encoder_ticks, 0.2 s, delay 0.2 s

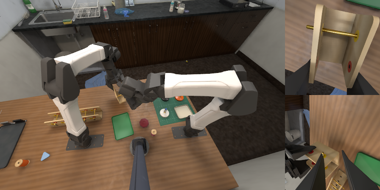R joints 74 -6 109 51 115 -53, 245 -25 172, 52 28 -81, -68 -44 -59, 34. L joints 27 21 83 77 82 43, 330 99 115, -7 -13 -99, -28 96 -10, 60. Camera -88 -7 634, 57 -6 -82, -10 -100 0
2895,1974,3286,2628,3359,1440,34,2359,2286,2987,2923,2977,2539,60

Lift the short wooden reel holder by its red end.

2978,1994,3286,2548,3359,1286,34,2351,2184,3099,2923,2923,2860,50
